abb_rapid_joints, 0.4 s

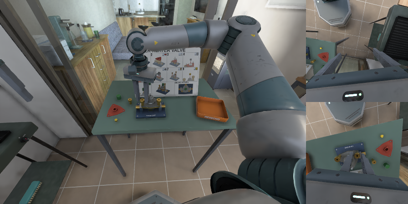R joints 111 35 -99 113 -73 87 -64, 532 -137 109, 0 0 -100, 64 77 0, 32. L joints 131 50 -109 103 117 -97 50, 542 315 236, 0 0 -100, 0 100 0, 128. Torso joints 576. Camera 132 -31 467, 68 -28 -68, -38 -93 0
T_ROB_R: MoveAbsJ [111.2,34.7,-98.9,112.8,-72.8,86.6,-64.1], vmax, fine, tool0;
T_ROB_R: g_MoveTo 32.3;
T_ROB_L: MoveAbsJ [131.1,50.3,-109.4,102.7,117.5,-97.4,49.8], vmax, fine, tool0;
T_ROB_L: g_MoveTo 128.0;
Set_torso [576.1];

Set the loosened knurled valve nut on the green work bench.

T_ROB_R: MoveAbsJ [116.3,33.6,-105.9,112.7,-70.0,81.3,-1.4], vmax, fine, tool0;
T_ROB_L: MoveAbsJ [131.0,50.3,-109.4,102.8,117.4,-97.3,49.8], vmax, fine, tool0;
